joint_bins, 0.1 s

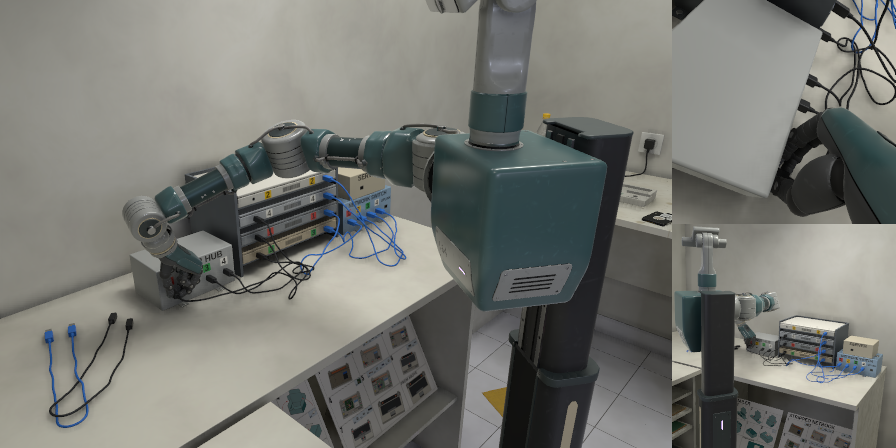R joints 86 47 -107 66 -99 94 -5, 573 -409 48, 28 -7 -96, -84 -49 -21, 6, tips 14 36 124, 24 57 126, 7 58 125, -10 43 56, -22 42 51. Torso joints 721. Base. Camera 407 691 639, -16 -91 -38, -98 18 -1

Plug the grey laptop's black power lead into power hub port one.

128 128 128 128 128 128 128 0 124 112 142 130 138 134 129 137 134 128 128 128 128 128 128 128 128 128 128
